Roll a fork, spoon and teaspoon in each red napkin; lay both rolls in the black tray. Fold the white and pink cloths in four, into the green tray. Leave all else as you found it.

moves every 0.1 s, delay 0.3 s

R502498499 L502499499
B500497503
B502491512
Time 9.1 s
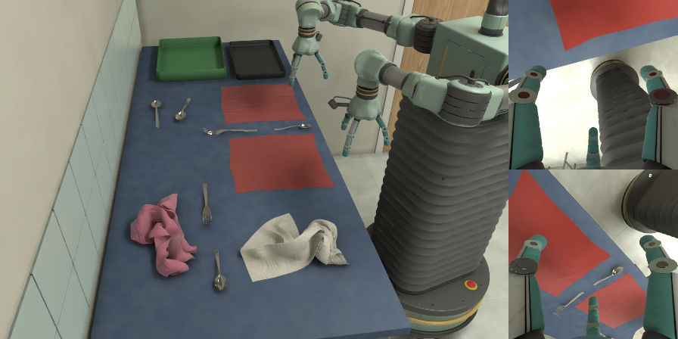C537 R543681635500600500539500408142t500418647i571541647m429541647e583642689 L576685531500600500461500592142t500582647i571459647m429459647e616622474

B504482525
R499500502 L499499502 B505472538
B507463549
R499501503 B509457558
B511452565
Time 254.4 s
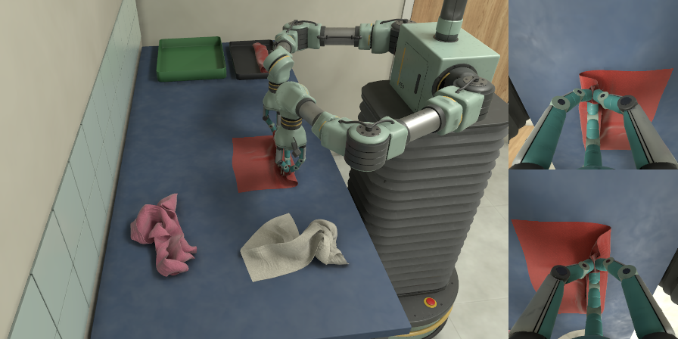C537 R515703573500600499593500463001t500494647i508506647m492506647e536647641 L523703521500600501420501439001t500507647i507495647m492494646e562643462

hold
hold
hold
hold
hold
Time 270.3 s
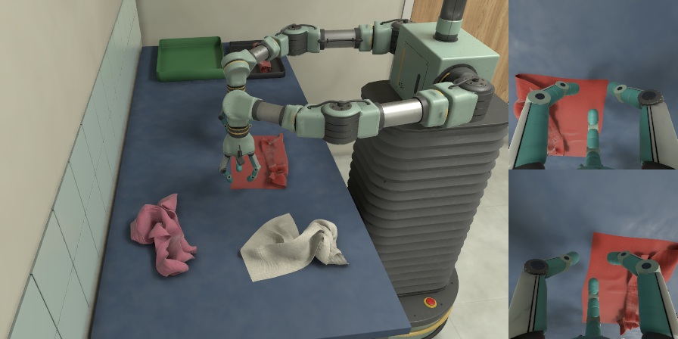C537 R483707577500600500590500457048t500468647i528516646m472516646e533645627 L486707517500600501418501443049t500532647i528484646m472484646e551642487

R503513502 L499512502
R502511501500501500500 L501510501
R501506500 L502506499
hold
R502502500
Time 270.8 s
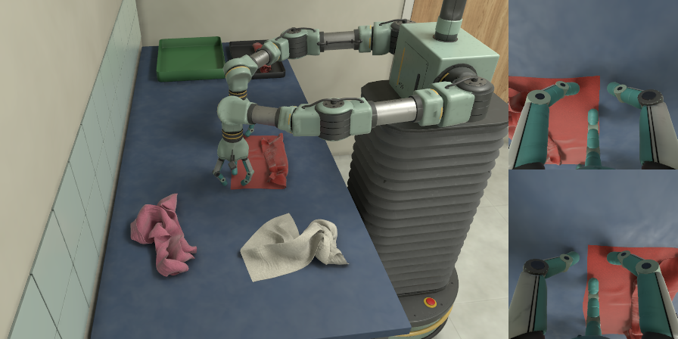C537 R484713580500600500587500451048t500468647i528516646m472516646e534649630 L482713520500600501414500449049t500532647i528484646m472484646e549646497

hold
Lm501501501
Rt500504500i498498501m502498501 Lt500496500i498502501m503502501
R503502498t500505500i497498501m503498501 L503500501t500495500i497502500m504502500
R503502497t500505500m504498500 L504501502t500495500i496502500m504503500
R504502497t500505500i496498500m505498500 L505501503t500495500i496502500m505503500
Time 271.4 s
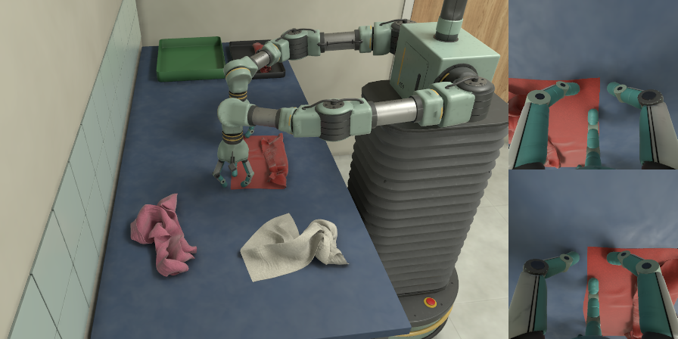C537 R484714580500600499587500450048t500468647i527516646m473516646e534650630 L482714520500600500414500449048t500532647i527484646m472484646e549647498

R504502497t500505500i496498500m505498500e499507493 L505501503t500495500i496502500
R505502496t500505500i496498500m504498500 L505501503t500495500i497502500m505502500
R505502496t500505500i496498500m504498500 L505501502t500495500i497502500m505502500
R505501497t500505500i496498500m504498500 L505500502t500495500i497502500m505502500
R505501497t500505500m504499500 L505500502t500495500i497501501m504501500
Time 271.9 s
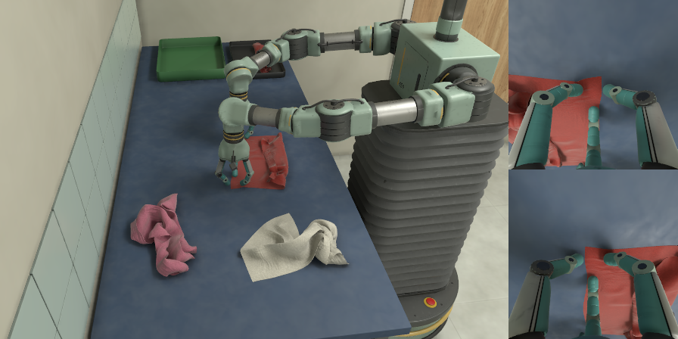C537 R485714579500600499587500450036t500475647i523513646m476513646e534650630 L483714521500600501414500449035t500525647i522487646m477487647e549647497

R505501496t500505500i497499500m504499500 L505500503t500495500i497501501m504501500
R505501496t500505500i497499500m504499500 L505500503t500495500i496502500m504502500
R505501496t500504500m504499500 L505501503t500495500i496502500m504502500
R505501496t500504501i497498501m504499501 L505500502t500495500i496502500m504502500
R505501496t500504501i497498501m504499501 L505500502t500495500m504501500
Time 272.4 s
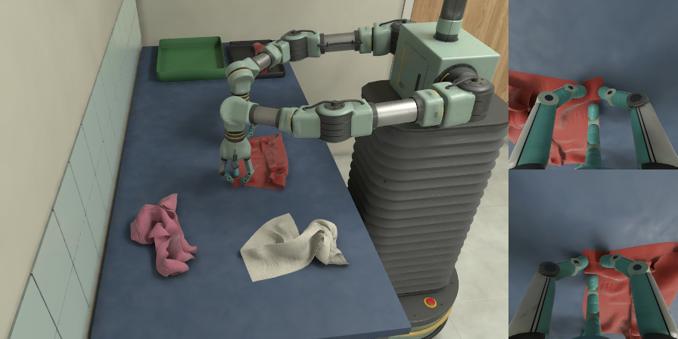C537 R486714577500600499587500450023t500483646i518510646m481510646e534651629 L484714522500600501414500449022t500517647i518490646m482490646e550647496

R505501496t500505500i497498500m504499500 L505500502t500495500i497502500m504501500
Rt500506500i496498500m505498500 Lt500495500i496502500m504502500
Rt500506500i496498500 Lt500495500m504502500
Rt500505500i496498500m504498500 Lt500495500i496502500m504502500
Rt500506500i495498500m505498500 Lt500494500i496502500m504502500
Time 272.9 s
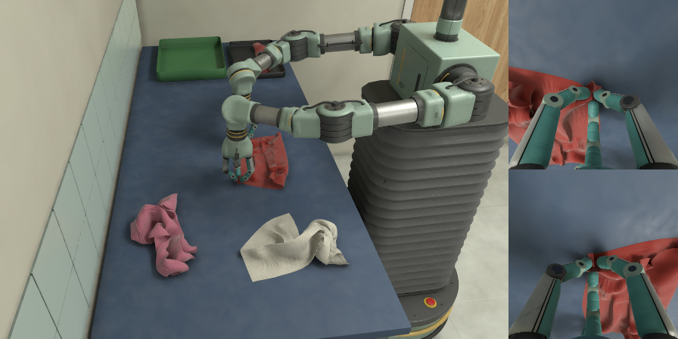C537 R487714576500600499587500450011t500490647i513507646m487507647e534651629 L485714524500600501414500449009t500509647i513493646m487493646e550647495

Rt500506499i495498500m501500500 L503501499i496503500m505503500
Rt500503498i494497499 Lt500498498i495504499m506504499
Rt500502498i493497499 Lt500498498i494505499m503502499
Rt500510495i490495494m511493494 Lt500489495i490506494m511506494
Rt500523486i475486480m527485481 Lt500475485i475514480m526515480
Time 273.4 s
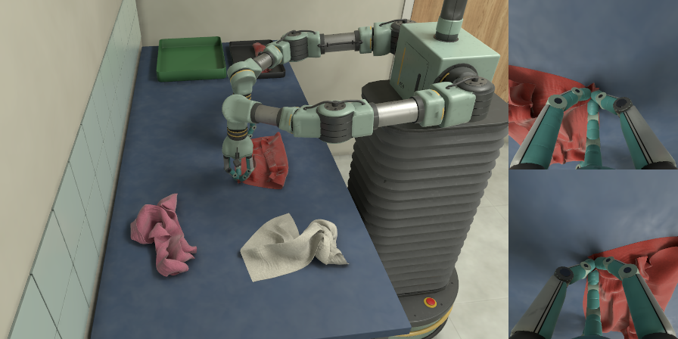C537 R487713575499600499587500450003t500496648i510505648m488507648e534651629 L485714524499600501414500449003t500505649i510493648m490494648e550647495

Rt500533475i464479463m538478465 Lt500465474i463521463m538522463
Rt500535471i461477457m541475458 Lt500463469i461525457m540524456
Lt500464470i462525458m540524457
Rm540475459
hold
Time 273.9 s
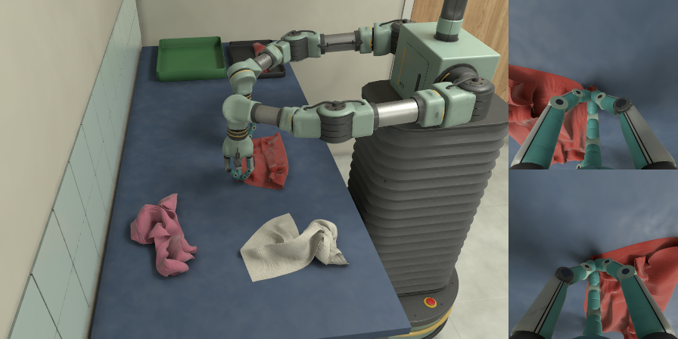C537 R487714575500600499587500450000t500498647i507505647m489508647e534651629 L485714524500600501414500449000t500504648i507493647m492494647e550647495

hold
R503499501 L503499499
R504496501 L503496499
R504492500i462476458 L504492499
R505489500 L505487499
R505486500 L506485500m539524457
R506486500 L506485499
R505487500 L506488500
R503490500 L504490500
